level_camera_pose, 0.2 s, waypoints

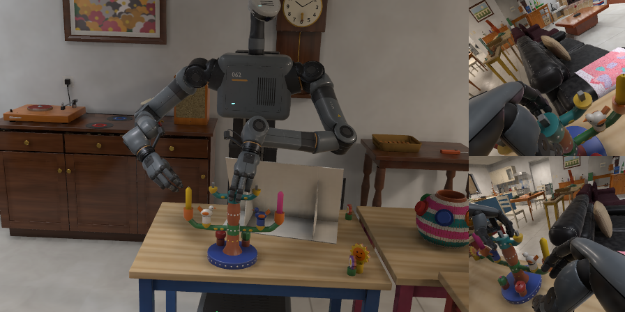R -172 541 1533, 72 69 4, 7 -1 -100, 39, tips 17 19 124, 26 75 125, 6 75 125, -13 40 67. L 21 533 1432, -20 98 2, 6 -1 100, 50, tips 17 -14 123, 27 -80 125, 6 -80 124, -13 -40 66. Base. Camera 754, 1 28 96, 100 -3 0
R457635633572569504507499400039t500500500i500500500m500500500r500500500 L505633608480598502506499600050t500500500i500500500m500500500r500500500 B500500500

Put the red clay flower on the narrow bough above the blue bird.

Rm500499500r500500501 L509627608480598502506499600050r500500501
